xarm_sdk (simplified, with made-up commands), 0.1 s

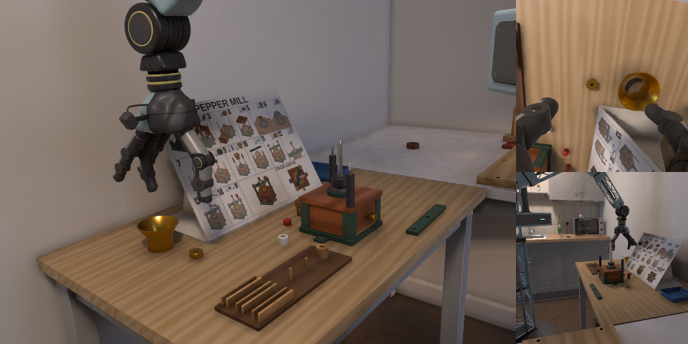R 494 629 965, 0 0 -100, 59 80 0, 112, tips 0 -69 176, 30 124 157, 0 67 178, -30 125 157. Base. Camera -302 478 1212, 96 0 -28, -2 -100 -6
arm.set_servo_cartesian([494.0, 629.2, 964.8, -179.9, 0.0, 143.6])
arm.set_gripper_position(627)
arm.move_thumb(0.0, -68.7, 176.1)
arm.move_index(30.3, 124.3, 156.9)
arm.move_middle(0.0, 66.9, 178.3)
arm.move_ring(-30.3, 124.7, 157.1)
base.move(0.0, 0.0, 0.0)

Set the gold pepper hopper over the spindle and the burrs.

arm.set_servo_cartesian([522.1, 664.0, 938.3, -180.1, -0.4, 147.1])
arm.set_gripper_position(635)
arm.move_thumb(0.0, -69.1, 176.0)
arm.move_index(30.3, 123.8, 157.1)
arm.move_middle(0.0, 67.7, 178.3)
arm.move_ring(-30.3, 123.7, 157.4)
